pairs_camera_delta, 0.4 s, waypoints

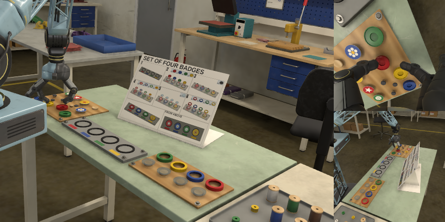R -476 -42 1675, -10 94 34, -99 -4 -16, 54, tips 0 -40 163, 30 125 157, 0 38 165, -30 125 157. Camera 615, 9 -94 -34

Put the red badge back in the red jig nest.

position x=+19 y=-1 z=+20 grip=+1 thumb thumb_x=+0 thumb_y=+0 thumb_z=+0 index index_x=+0 index_y=+0 index_z=+0 ring ring_x=+0 ring_y=+0 ring_z=+0
